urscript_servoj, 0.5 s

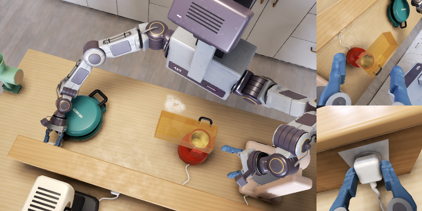R joints 85 45 29 53 -31 -2 121, 592 -395 123, 88 22 -43, 25 -97 2, 35. L joints 160 49 49 89 74 -66 101, 366 245 470, 11 -58 -81, -61 -68 40, 72. Torso joints 644. Base. Camera 677 115 1322, -38 -17 -91, -53 85 6
servoj([1.4913, 0.7793, 0.5118, 0.9192, -0.5429, -0.0359, 2.1179]) # right
rq_move(133) # right
servoj([2.7839, 0.8499, 0.8541, 1.5456, 1.2974, -1.1470, 1.7699]) # left
rq_move(0) # left
set_torso([0.644])
set_base([0.000, 0.000, 0.0000])

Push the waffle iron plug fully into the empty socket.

servoj([1.5274, 0.7393, 0.4871, 0.8971, -0.4140, -0.1018, 2.1596]) # right
rq_move(255) # right
servoj([2.7838, 0.8466, 0.8523, 1.5412, 1.2976, -1.1493, 1.7672]) # left
set_base([0.000, 0.000, 0.0003])
